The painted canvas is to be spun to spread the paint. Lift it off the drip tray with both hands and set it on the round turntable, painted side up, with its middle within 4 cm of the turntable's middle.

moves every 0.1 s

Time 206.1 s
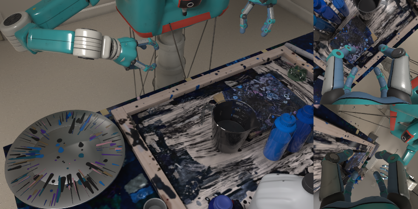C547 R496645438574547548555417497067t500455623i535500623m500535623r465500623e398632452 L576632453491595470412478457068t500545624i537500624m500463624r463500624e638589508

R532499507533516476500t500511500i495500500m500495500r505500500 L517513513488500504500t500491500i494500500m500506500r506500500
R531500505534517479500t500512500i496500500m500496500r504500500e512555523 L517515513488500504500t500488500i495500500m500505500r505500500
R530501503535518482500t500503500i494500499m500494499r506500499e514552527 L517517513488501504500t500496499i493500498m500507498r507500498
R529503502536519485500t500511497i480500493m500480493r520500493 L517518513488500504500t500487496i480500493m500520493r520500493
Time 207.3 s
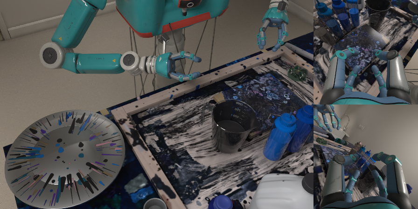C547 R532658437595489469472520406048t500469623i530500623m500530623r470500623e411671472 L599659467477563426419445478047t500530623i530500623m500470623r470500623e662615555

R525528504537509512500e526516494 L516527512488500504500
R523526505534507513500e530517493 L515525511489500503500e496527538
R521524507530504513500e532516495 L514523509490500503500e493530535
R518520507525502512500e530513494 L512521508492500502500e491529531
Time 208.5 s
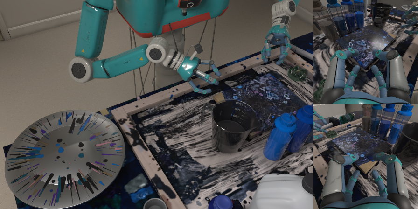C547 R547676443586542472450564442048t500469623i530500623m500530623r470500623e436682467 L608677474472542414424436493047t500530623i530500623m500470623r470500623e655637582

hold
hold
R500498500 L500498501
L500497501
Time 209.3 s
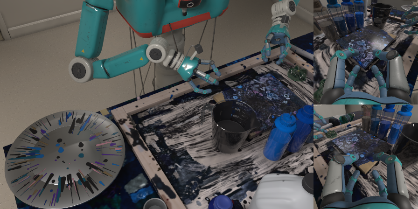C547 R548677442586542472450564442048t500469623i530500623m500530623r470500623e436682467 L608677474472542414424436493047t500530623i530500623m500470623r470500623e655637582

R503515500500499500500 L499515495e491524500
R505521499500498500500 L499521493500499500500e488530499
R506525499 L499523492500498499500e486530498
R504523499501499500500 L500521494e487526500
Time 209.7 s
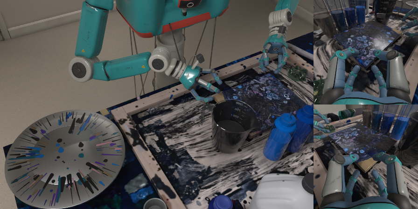C547 R550686442587542474451564441048t500469623i530500623m500530623r470500623e435682469 L608686471474542413423436492047t500530623i530500623m500470623r470500623e651648582

R502519500 L500518497e488521502
R500514500 L499514499
R500510500 L499509500
L500505500
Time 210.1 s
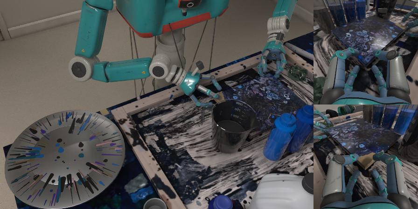C547 R550692442587542475452565441047t500469623i530500623m500530623r470500623e434683471 L608692470475542413423436492047t500530623i530500623m500470623r470500623e647654583

hold
L500499500
hold
Lm500499500
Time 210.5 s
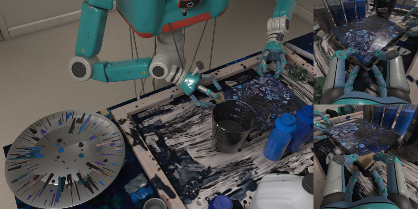C547 R550692442587542475452564441047t500469623i530500623m500530623r470500623e434683471 L608692470475542413423436492047t500530623i530500623m500470623r470500623e647654583

Rm500501501r499500501 L500500500
L500501500e495506502
Rr498500501 L500501500m500498501e495506503
Rm500501500 Le498503501
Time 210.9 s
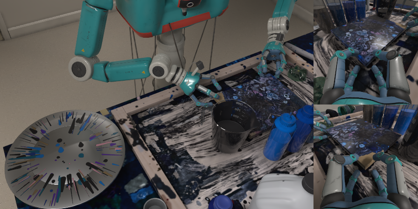C547 R550692442587542475452564441047t500469623i530500623m500530623r470500623e434683471 L608692470474542413423436492046t500531623i530500623m500471623r470500623e646656583

Lm500497501r499500500
hold
R500501500m500502500r498500500
R503500498 L500501496
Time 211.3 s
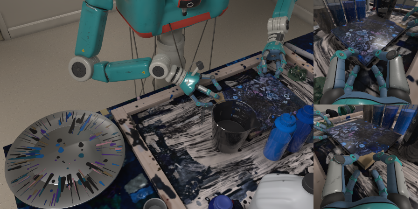C547 R550692442587542475452564441047t500469623i530500623m500530623r470500623e434683471 L608692470475542413423437492046t500531623i530500623m500471623r470500623e646656583

R507499495 L500500492
R511499493 L499500488e496509490
R514500493 L498500485m500496500r499500501e493513489
R515500496 L496500485e492515488
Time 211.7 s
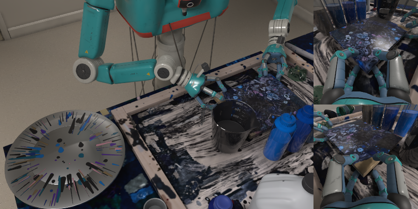C547 R555692439587542475451564441048t500469623i530500623m500530623r469500623e439683469 L607692465474542413423436492047t500531623i530500623m500470623r469500623e645659579

R515500497 L494500485e491516488
R513500499 L494500487e491514491
R510500499 L495500491e492511493
L497500495
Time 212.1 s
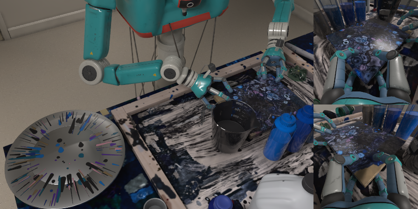C547 R560692439587542475451564441048t500469623i530500623m500531623r469500623e444684467 L605692460474542413423437492048t500531623i530500623m500469623r469500624e641664575

R502500501 Lm500498501r501500499
hold
Rr499500500 Lm500499501
Rt500504500i496500500m500497500r504500500 Lt500495500i496500500m500503500
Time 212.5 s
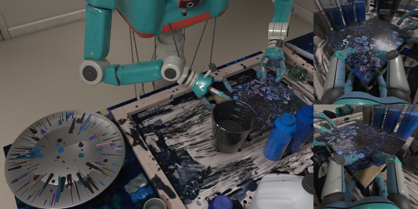C547 R560692439587542474451564441048t500470623i530500623m500531623r469500623e445684467 L605692460475543413423437492048t500530623i530500623m500469624r469500623e641665575

Rt500505500m500495500r505500500 Lm500505500
Rt500505500i496500500r505500500 Lt500494500i495500500m500506500
R500499500t500505500i496500500m500495500r506500500 Lt500494500i495500500m500506500
Rt500505500i496500500m500495500r506500500 Lt500495499i495500500m500501499
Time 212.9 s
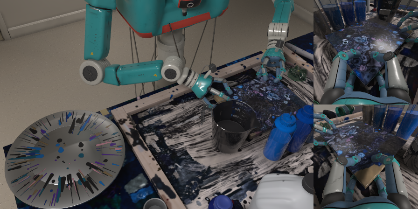C547 R560692439587543475451564441036t500476623i525500623m500526623r475500624e445684467 L605692460474542413424436491035t500523623i524500623m500474624r470500623e641665575

Rt500505500i496500500m500495500r506500500 Lt500494500i495500500
Rt500505500i496500500m500495500r501500499 Lt500495500i495500500
Rt500505500i496500500m500499500r500500499 Lt500496500i495500500m500499500
Rt500501500i496500500 Lt500495500i495500500
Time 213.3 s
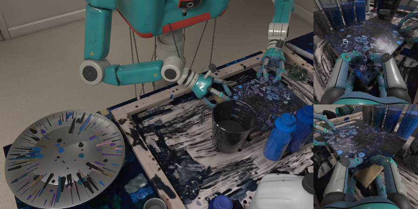C547 R560692439587542475451564441029t500481623i521500623m500523624r476500623e445684467 L605692460474542413424436492030t500517623i519500623m500473623r470500623e641665575

Rt500499500i496500500 Lt500495500i495500500
Ri495500500 Lt500500499i495500500
Ri495500500 Lt500501500i495500500
Rt500511495i487500493m500484493r515500494 Lt500498499i498500499m500502499r501500500
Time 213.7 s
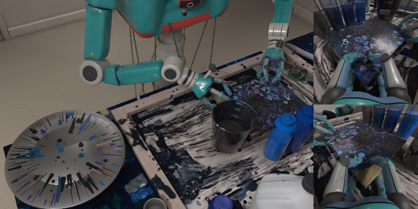C547 R560692439587542475451564441030t500481623i518500624m500524624r476500623e445684467 L605692460474542413424436492030t500516623i515500624m500472623r470500623e641665575

Rt500521489i474500483m500470483r529500484 Lt500487495i484500491m500517494r516500495
Rt500525483i465500472m500462473r538500474 Lt500479487i472500480m500531484r530500486
Rt500520487i467500475m500465476r534500477 Lt500476482i464500469m500538475r536500478
R499499501t500516490i472500481m500470482r528500483 L500500501500500500500t500476483i465500470m500537476r534500479
